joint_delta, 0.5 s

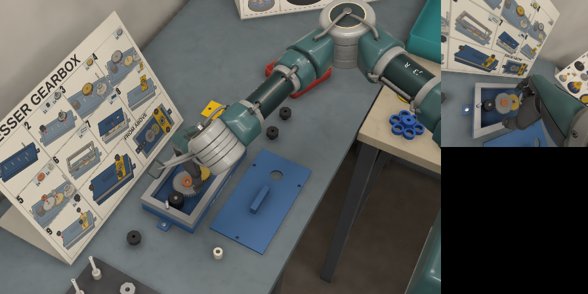R joints 88 29 -99 105 52 -96 112, 558 -62 94, 0 -1 -100, 82 -57 0, 45, tips 15 6 124, 15 88 126, 6 44 69, -10 41 61, -22 39 55. Torso joints 701. Base. Camera 171 486 1043, 30 -53 -79, -87 -50 0

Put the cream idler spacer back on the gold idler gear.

R519489486655479530457499t500500500i500500500m500499504r500500504l501500504 T496 B500500500
